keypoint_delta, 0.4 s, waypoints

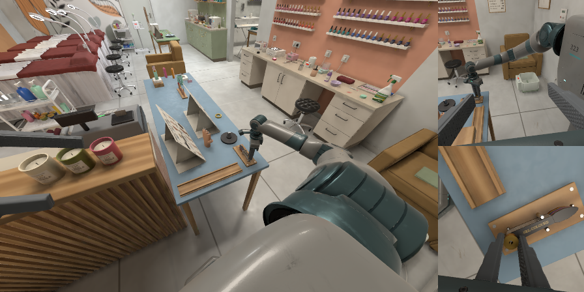R 203 717 602, 0 100 0, 16 0 99, 25. L -269 204 147, 89 35 29, 34 -10 -93, 128. Base. Camera 779, 0 72 69, 100 0 0

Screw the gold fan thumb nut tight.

R499500500493500511510500489 L500500500500500501501500501 B500501500
